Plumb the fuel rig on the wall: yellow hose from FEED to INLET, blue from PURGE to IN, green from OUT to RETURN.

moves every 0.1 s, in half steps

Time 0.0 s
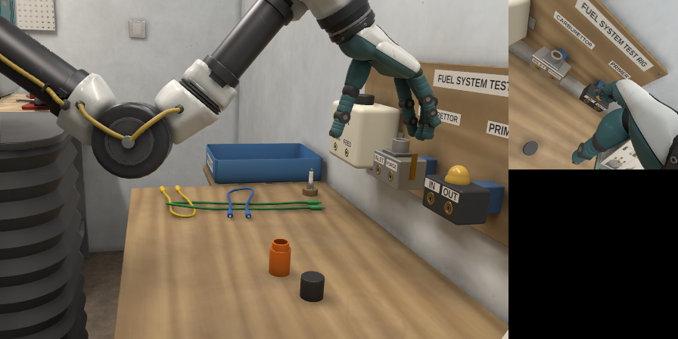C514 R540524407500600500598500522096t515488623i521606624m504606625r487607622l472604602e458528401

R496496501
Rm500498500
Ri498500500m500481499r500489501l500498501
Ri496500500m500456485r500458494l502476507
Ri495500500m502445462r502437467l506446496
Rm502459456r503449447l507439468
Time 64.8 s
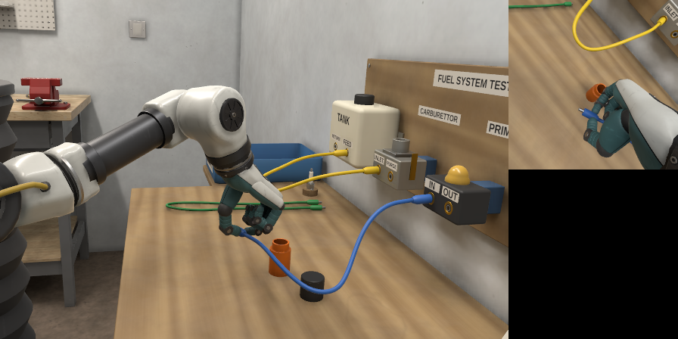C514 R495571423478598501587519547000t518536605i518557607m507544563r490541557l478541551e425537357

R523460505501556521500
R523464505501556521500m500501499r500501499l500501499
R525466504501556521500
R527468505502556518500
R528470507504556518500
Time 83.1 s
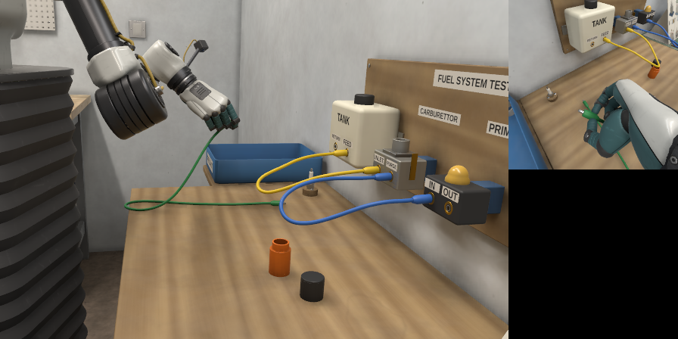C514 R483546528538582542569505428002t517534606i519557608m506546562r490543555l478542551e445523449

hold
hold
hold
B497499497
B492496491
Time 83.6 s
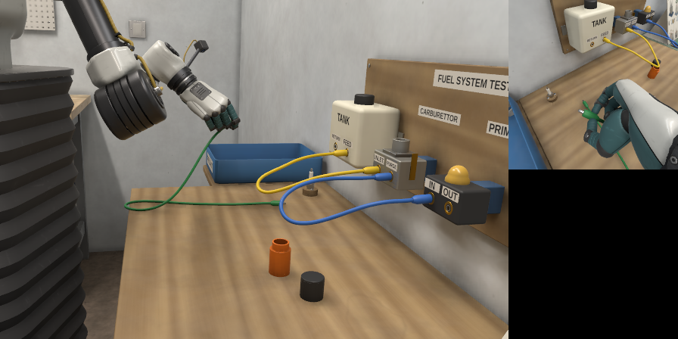C514 R483546528538582542569505428002t517534606i519557608m506546562r490543555l478542551e445523449

B485492484
B478489477
B472487471
B467484465
B463482460
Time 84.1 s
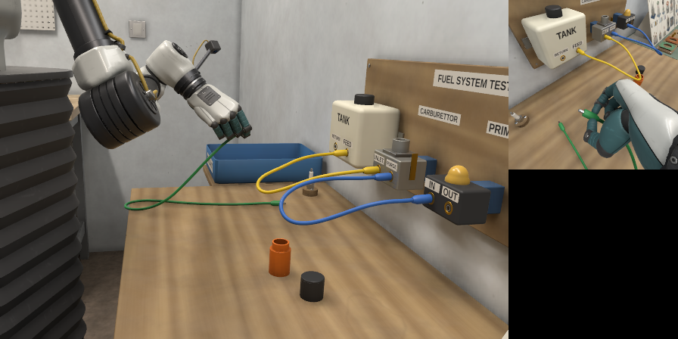C514 R492546499542582538561505421002t518534606i519557608m506546562r490543555l478542551e446523428

B460481456
B457480454
B455479452
B454479451
B454479450
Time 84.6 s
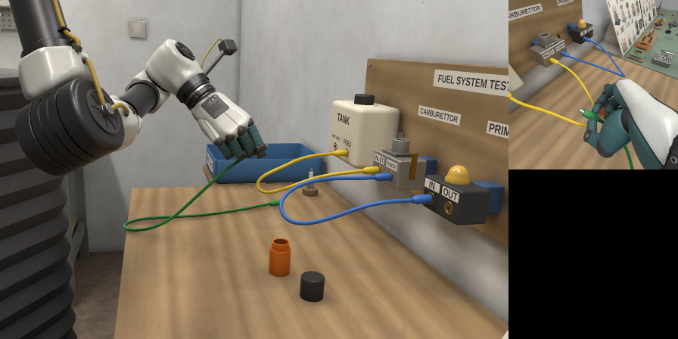C514 R500546451548582530546505412002t518534606i519557608m506546562r490543555l478542551e441523390

B455479451
B457480454
B460481458
B463483461
B468485465
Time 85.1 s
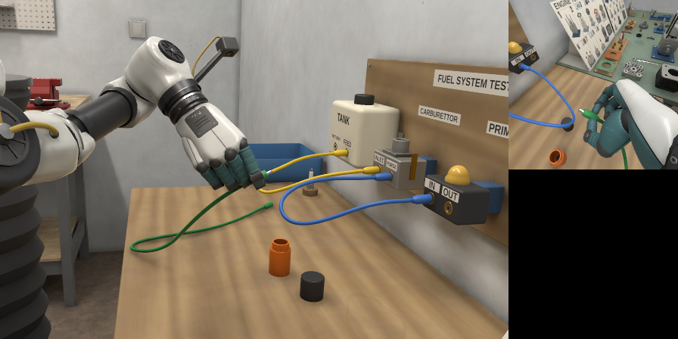C514 R499546406552582522532505405002t518534606i519557608m506546562r490543555l478542551e431524354

B474487471
B479489477
B485492484
B492496491
hold
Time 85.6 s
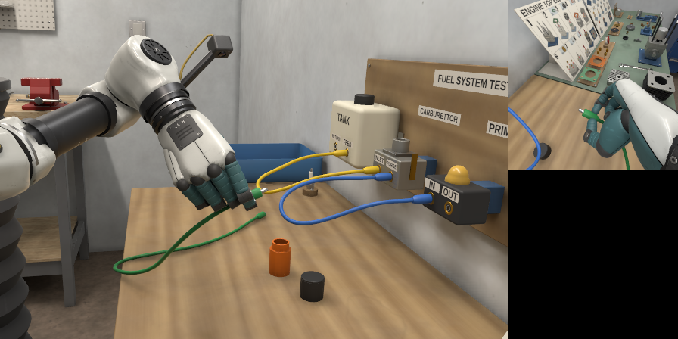C514 R497546388554582518525505403002t518534606i519557608m506546562r490543555l478542551e425524339

hold
hold
hold
hold
R511498501
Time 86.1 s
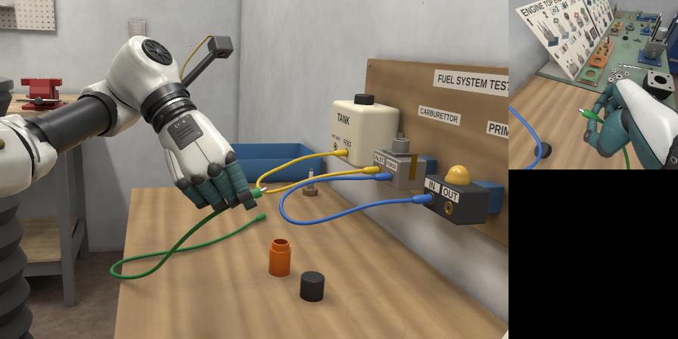C514 R497546388554582518525505403002t518534606i519557608m506546562r490543555l478542551e425523338

R527498504
R551498508499500503500
R570500512501500508500
R584504518503500516500
R589508520507500525500t501507497i502492495
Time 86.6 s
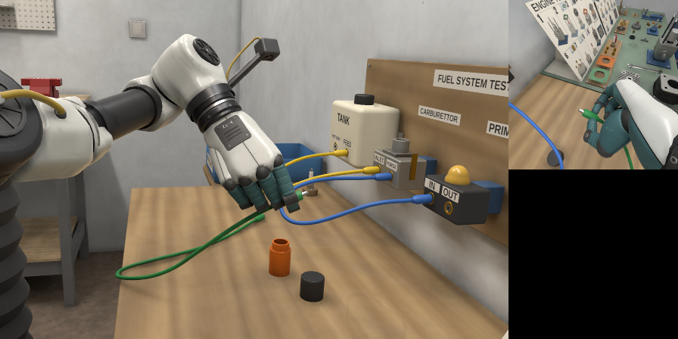C514 R512548390548586519525508403002t518534606i519557608m506546562r490543555l478542551e440517338

R589510520510502530500t501509496i502491494
R587510521515502533500t501511495i502489493
R584510518521500535500t502512494i502488493
R580508513525498536500t502514493i503487492
R573504502526498533500t502515492i503486491
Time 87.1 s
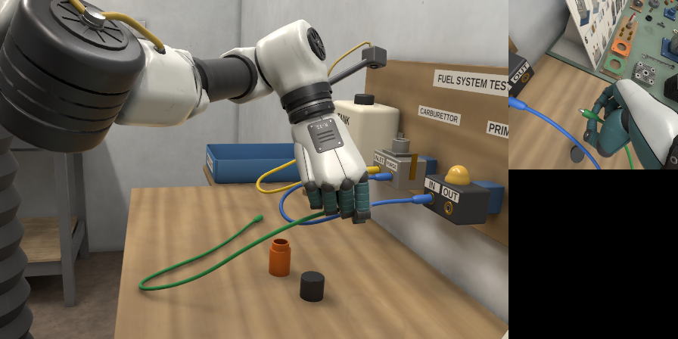C514 R532551394522592533520529406001t518535606i519556607m506546562r490543555l478542551e460504343

R562500496524498528500
R544496491519498519500
R525494492513498513500
R509494495t502513494i503487492
Rt501508497i502491495
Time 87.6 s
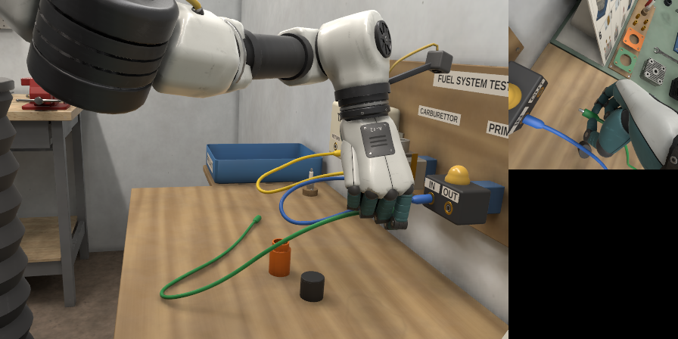C514 R540551393510589544516542411001t518535606i519556607m506546562r490543555l478542551e466496344

Rt500505498i501493496
hold
hold
hold
hold
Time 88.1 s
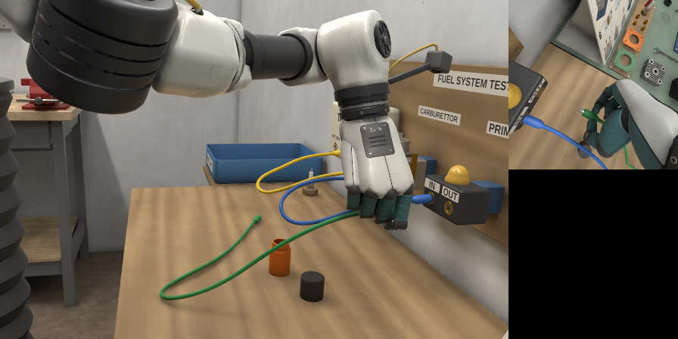C514 R540551393510589544516542411002t518534606i519556607m506546562r490543555l478542551e466497344

R497496497
hold
hold
hold
R532494508501496497500
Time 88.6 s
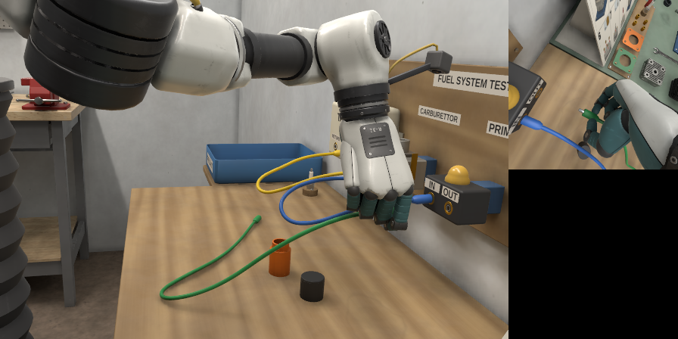C514 R540551393510589544516542411002t518534606i519556607m506546562r490543555l478542551e466496344

R562494515502494495500
R565498518501494496500
R549498515501494496500t501508496i502492495
R533496510t501510495i502490494
R525496506t501509496i502491495
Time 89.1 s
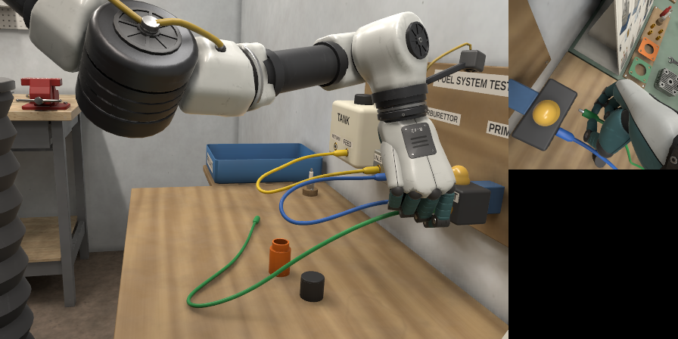C514 R554551396511588546521543412002t518534606i519556607m506546562r490543555l478542551e469504359

R516496505t501506497i501494496
R512496504
R508496504
R507496502
R508494504
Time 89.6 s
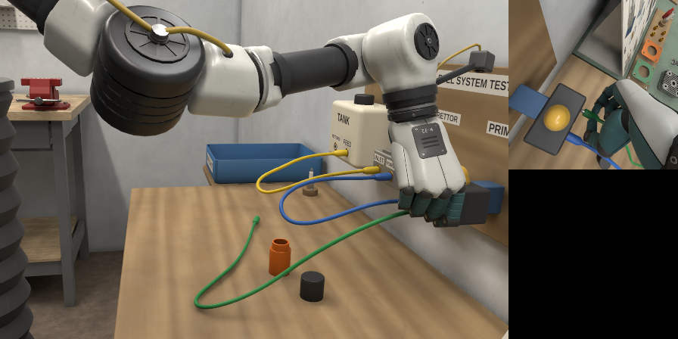C514 R557551397511588546521543412002t518534606i519557607m506546562r490543555l478542551e470505366

R506494506t501507497i502492496
Rt501509496i502491495
R504494505t502510496i502489494
Rt502512494i502488492
Rt503514493i503486491
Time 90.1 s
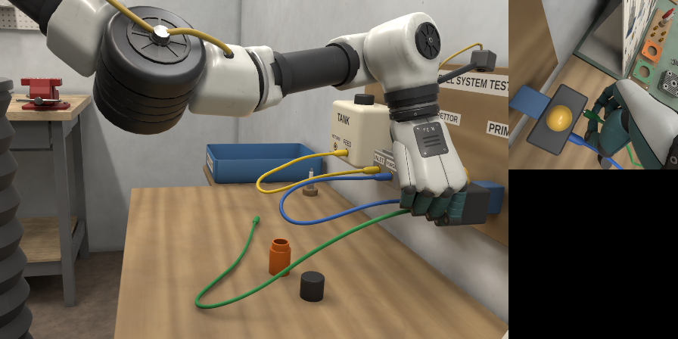C514 R557551397511588546521543412001t517535606i519557607m506546562r490543555l478542551e470505368

Rt503515492i503485490
R505494502t504521487i505480485m500499501
R508494506t504523486i505478483
R514492510t505523486i506477482
R517490513
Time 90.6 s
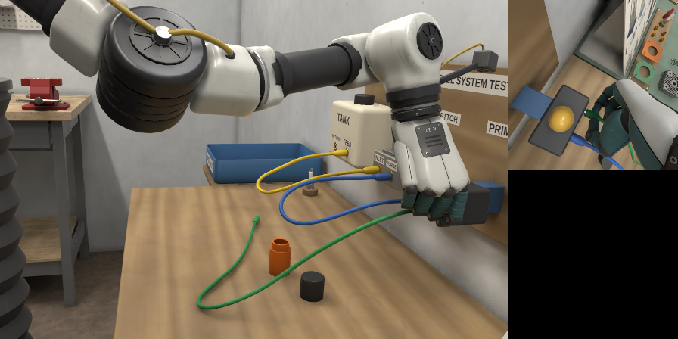C514 R558551397511588546521543412000t516537605i518557607m506545563r490543555l478542551e471505369

R522488516
R525486519t505523485i505476483
R525488519i506476483
R521488518
hold
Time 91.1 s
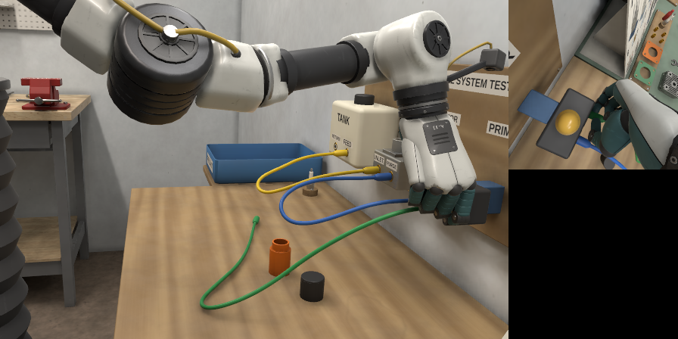C514 R560550398510589545520542412000t512538605i518558608m506545563r490543555l478542551e472504375

hold
hold
R512494517t509526480i507472476
R514496516t510527479i508471475
R515496518
R515494518
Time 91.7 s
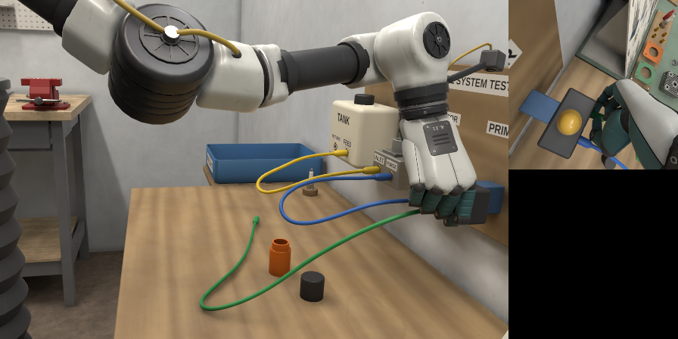C514 R560550398511589545520542412000t511540604i518560608m506545563r490543555l478542551e472504376

R517492518
R517492518
hold
hold
hold
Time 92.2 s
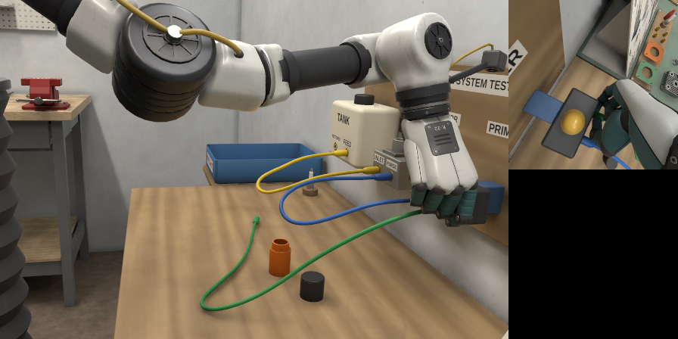C514 R561550399511589545520543412000t512540604i518560608m506545563r490543555l478542551e473503377

R503494501t506514491i504482490
R493498492t500501500i500499500
R486498490t500498500i500502500
R480498492t499497499i499504500
R473496490t500491500i499507499m500499503r500499502l500499501
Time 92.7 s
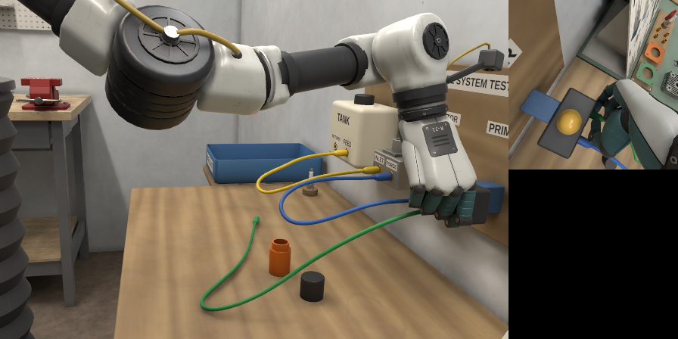C514 R560551398511588546522543412002t512537604i518562608m506545563r490543555l478542551e471504370

R471490489t503490502m500500506r500498506l501497503
R473484490496498499500t505492502i500502500m500500506r500499504l500499504
R475484494490498497500t504498501m500500506r500497504l500499503
R466482495480494492500m500499505r500499505l500501504
R456478494470490487500t501501500i500499500m500499504l501499504
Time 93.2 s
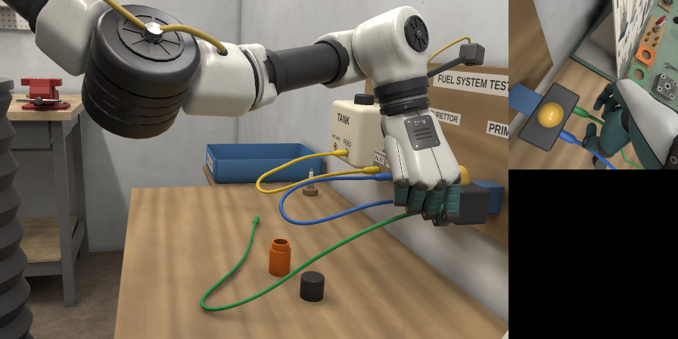C514 R554548395513591540524536410012t516528606i518566608m506544572r490540562l478540555e468505362

R442474497462486481500r500501503l501499504
R432474504460482476500r500500502
R424474513462480471500
R424476520467480471500
R426480523474482473500
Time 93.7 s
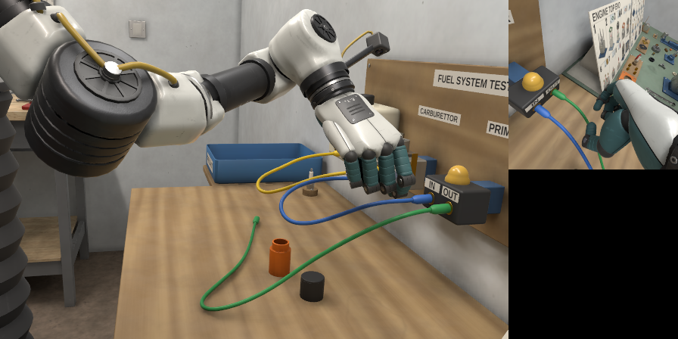C514 R540543395527595516539504408011t517528606i517566608m506543574r490540566l479539559e458514356

R433484525481484477500
R449488524488488483500
R466492518494492489500
R484496510
R493498504
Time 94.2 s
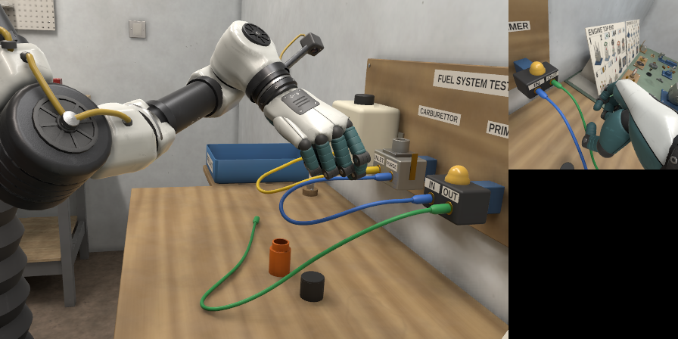C514 R528540399540591508548487413011t517528606i517566608m506543574r490540566l479539559e448523358

hold
hold
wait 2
R499496504
R499498504
hold
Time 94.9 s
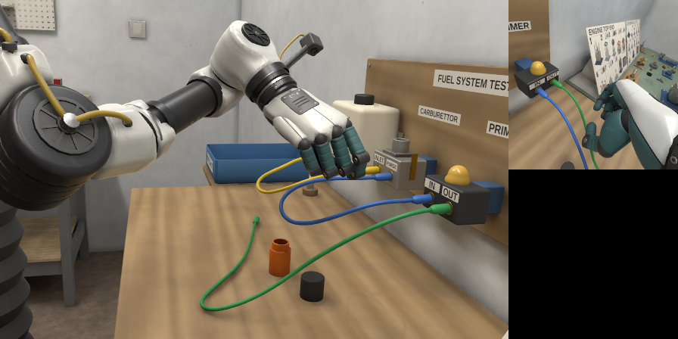C514 R528541400540591508548487413011t517528606i517566608m506543574r490540566l479539559e447523358

hold
hold
B503502504
B510509515
B521518530
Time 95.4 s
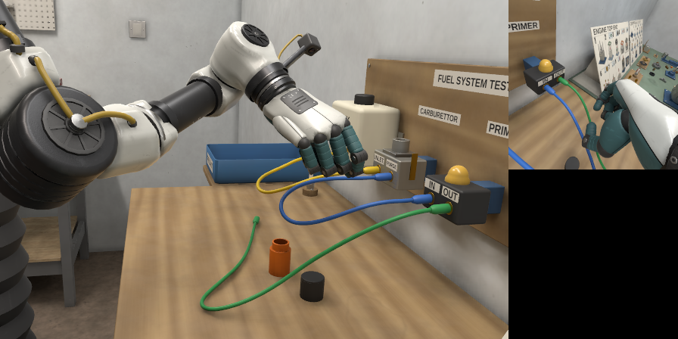C514 R528541406539591510551487415011t517528606i517566608m506543574r490540566l479539559e448523362

B530528544
B538535554
B542539561
R497496503 B542539562
B539537559
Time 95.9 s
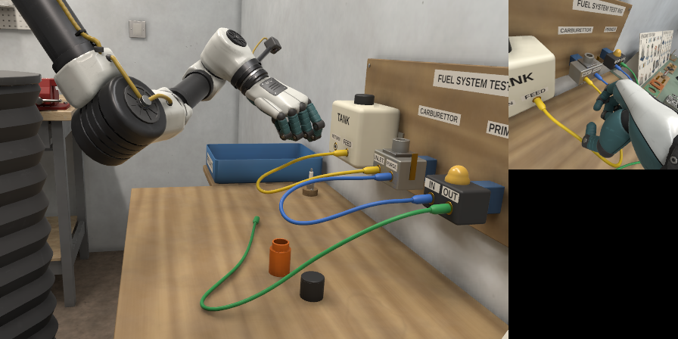C514 R520541470537592517567487427011t517528606i517566608m506543574r490540566l479539559e451524405

B534532551
B526524539
B516515525
hold
hold
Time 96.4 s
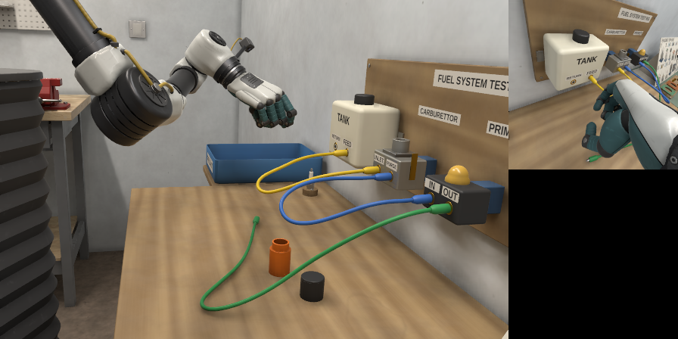C514 R511541497535592520574486434011t517528606i517566608m506543574r490540566l479539559e450522430

hold
hold
hold
hold
hold
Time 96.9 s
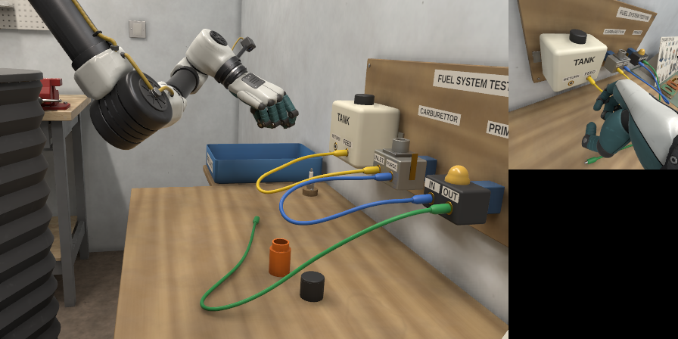C514 R512541496535591521574487434011t517528606i517566608m506543574r490540566l479539559e449523431

hold
hold
hold
hold
R496508501500496500500
